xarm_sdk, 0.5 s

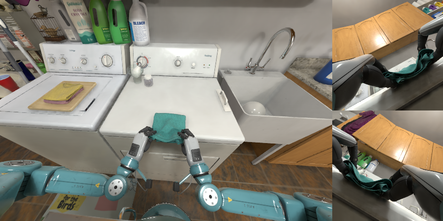R 415 -35 937, 83 34 -44, 47 0 88, 3, tips 15 32 126, 21 49 125, 4 50 127. L 415 85 937, 82 -34 -46, -49 0 -87, 1, tips 15 -31 127, 21 -48 125, 5 -46 125. Base. Camera 150 7 1357, 69 6 -72, 8 -100 0
right.set_servo_cartesian([415.0, -35.0, 937.4, 116.7, -9.5, 107.8])
right.set_gripper_position(26)
right.move_thumb(15.3, 31.9, 126.0)
right.move_index(20.8, 49.4, 125.3)
right.move_middle(4.2, 50.2, 126.9)
left.set_servo_cartesian([415.1, 85.1, 937.1, -117.6, -9.6, -107.5])
left.set_gripper_position(13)
left.move_thumb(15.5, -30.7, 127.5)
left.move_index(20.8, -48.0, 124.9)
left.move_middle(5.0, -46.3, 125.0)
base.move(0.0, 0.0, 0.0)

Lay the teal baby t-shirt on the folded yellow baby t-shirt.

right.set_servo_cartesian([415.8, -35.0, 949.9, 116.7, -9.5, 107.8])
right.set_gripper_position(5)
right.move_thumb(17.2, 59.0, 117.0)
right.move_index(19.8, 35.5, 119.4)
right.move_middle(5.2, 40.2, 121.9)
left.set_servo_cartesian([418.3, 85.5, 949.4, -116.8, -9.3, -107.3])
left.set_gripper_position(5)
left.move_thumb(19.2, -79.5, 105.9)
left.move_index(18.4, -25.8, 113.1)
left.move_middle(5.0, -35.1, 118.1)
